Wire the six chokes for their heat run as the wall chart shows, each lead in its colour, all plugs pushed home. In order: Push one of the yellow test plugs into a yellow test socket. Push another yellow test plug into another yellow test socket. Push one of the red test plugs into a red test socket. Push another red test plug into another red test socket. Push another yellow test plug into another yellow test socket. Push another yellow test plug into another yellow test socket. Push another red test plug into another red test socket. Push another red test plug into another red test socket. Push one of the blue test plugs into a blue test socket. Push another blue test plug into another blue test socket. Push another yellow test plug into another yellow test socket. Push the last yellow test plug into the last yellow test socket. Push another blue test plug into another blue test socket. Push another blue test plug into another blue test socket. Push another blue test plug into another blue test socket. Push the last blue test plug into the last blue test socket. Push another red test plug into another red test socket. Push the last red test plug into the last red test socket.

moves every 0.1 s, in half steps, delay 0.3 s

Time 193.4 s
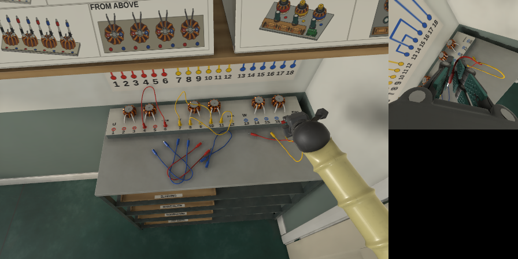C557 R583669372518565574540564434010e611646219

R503412492528490461500e505516474
R502410494529494460500
R502412494529498460500
R499406494527500460500
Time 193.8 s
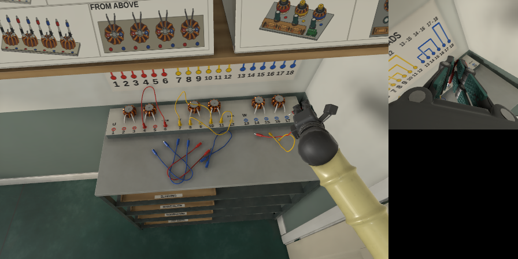C557 R585650370524541588564562454010e613647210

R498402493525504461500
R498402493522504469500
R499410494515504478500
R499428494507504488500
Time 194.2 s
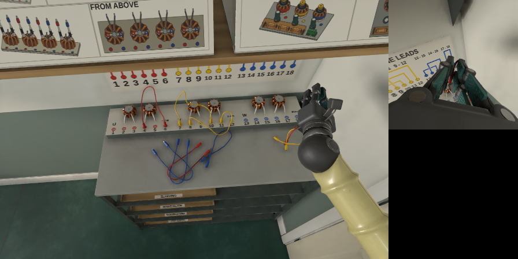C557 R586630368531514594581548466010e613649207

R498450496504502495500
R497472498
R498490499
hold
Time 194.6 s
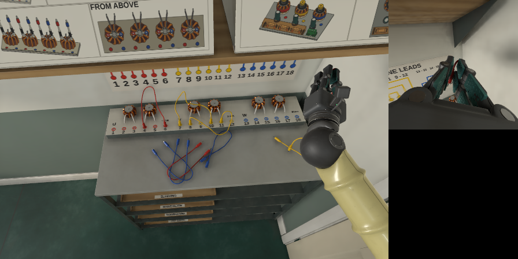C557 R586613367535501594586539468010e613645208

hold
hold
hold
hold
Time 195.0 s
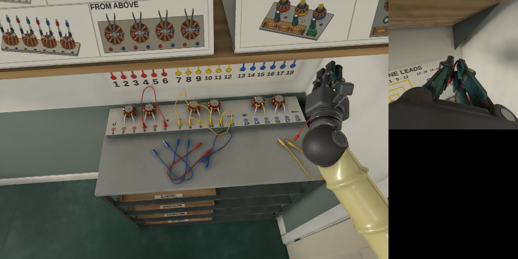C557 R586611367534500594586539468010e613644208

hold
hold
hold
hold
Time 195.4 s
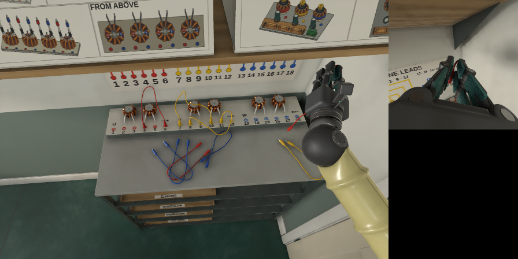C557 R586611367534500594586539468010e613644208

hold
hold
hold
hold
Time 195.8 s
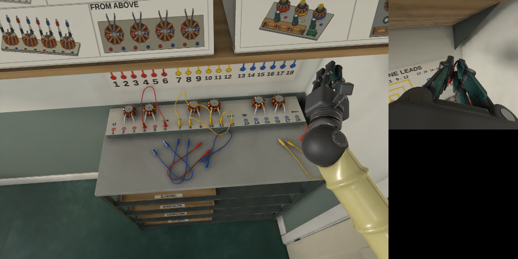C557 R586611367534501594586539468010e613644208

hold
hold
hold
hold
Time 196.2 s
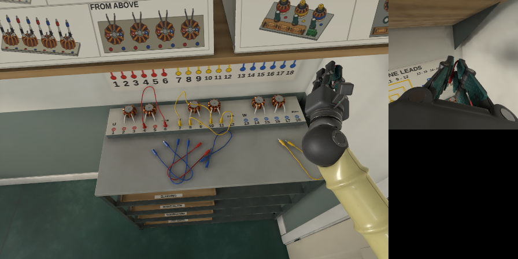C557 R586611367534501594586539468010e613644208

hold
hold
hold
hold
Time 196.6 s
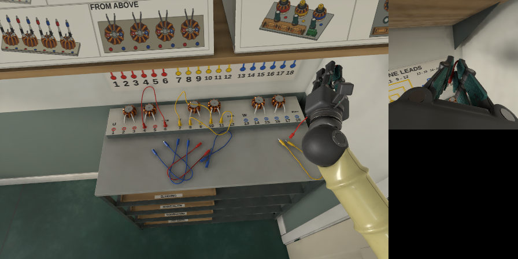C557 R586611367534501594586539468010e613644208

hold
hold
hold
hold
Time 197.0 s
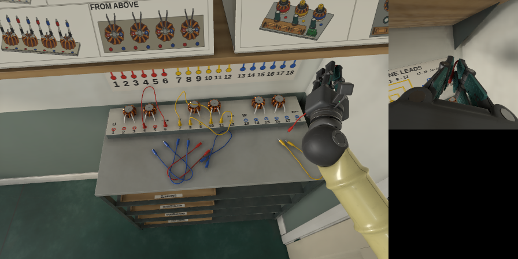C557 R586611367534501594586539468010e613644208

hold
hold
hold
hold
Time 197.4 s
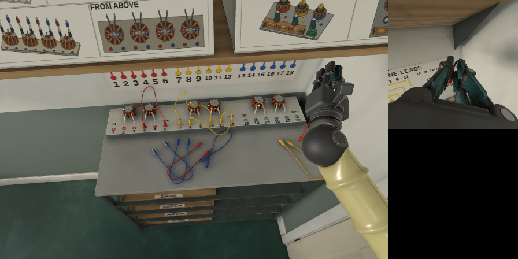C557 R586611367534501594586539468010e613644208

hold
hold
hold
hold
